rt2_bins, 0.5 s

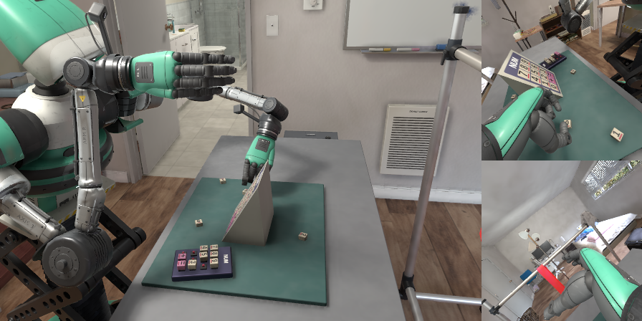R 498 8 440, 55 83 -13, 84 -53 15, 96, tips 15 -12 123, 21 106 124, 4 106 125, -13 107 122, -28 104 102. L 436 270 54, -29 -6 -96, -23 97 0, 12, tips 17 -28 107, 17 -67 108, 6 -43 74, -10 -41 65, -21 -39 60. Camera 837 -592 575, -39 81 -43, 91 42 -4

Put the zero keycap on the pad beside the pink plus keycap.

0 128 128 128 128 128 128 0 128 128 128 128 128 128 128 128 128 128 128 128 128 128 128 127 128 123 128 120 71 223 128 128 128 128 128 128 128 128 128 128 128 128 128 128 128
